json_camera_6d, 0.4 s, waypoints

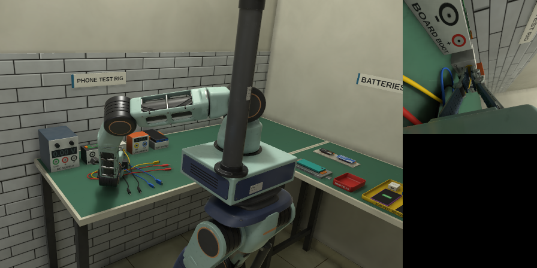R -361 77 1488, -9 -30 95, 3 -95 -30, 7. Base. Camera 657, 8 -94 -34
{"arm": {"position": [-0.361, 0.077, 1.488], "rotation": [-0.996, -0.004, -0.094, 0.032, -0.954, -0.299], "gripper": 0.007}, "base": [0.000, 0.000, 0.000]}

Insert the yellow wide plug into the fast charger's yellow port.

{"arm": {"position": [-0.369, 0.069, 1.496], "rotation": [-0.994, -0.008, -0.112, 0.043, -0.949, -0.312], "gripper": 0.000}, "base": [0.000, 0.000, 0.000]}
